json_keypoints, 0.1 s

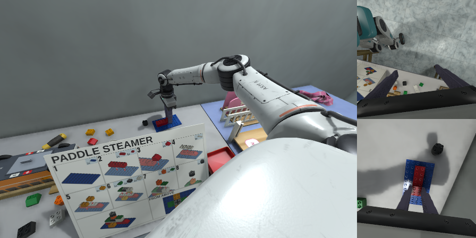R 589 -345 28, 0 0 -100, 97 -25 0, 30. L 254 432 305, 0 0 -100, 0 100 0, 128. Base. Head -39 43. Camera 134 -52 531, 57 -46 -68, -63 -78 0
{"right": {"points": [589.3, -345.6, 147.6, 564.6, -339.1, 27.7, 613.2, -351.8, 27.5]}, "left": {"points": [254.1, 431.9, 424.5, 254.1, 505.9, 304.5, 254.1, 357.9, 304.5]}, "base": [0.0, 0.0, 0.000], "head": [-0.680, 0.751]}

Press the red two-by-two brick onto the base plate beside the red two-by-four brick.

{"right": {"points": [589.3, -345.8, 145.6, 569.5, -340.5, 25.7, 608.5, -350.6, 25.6]}, "left": {"points": [254.1, 431.8, 424.5, 254.1, 505.8, 304.5, 254.1, 357.8, 304.5]}}
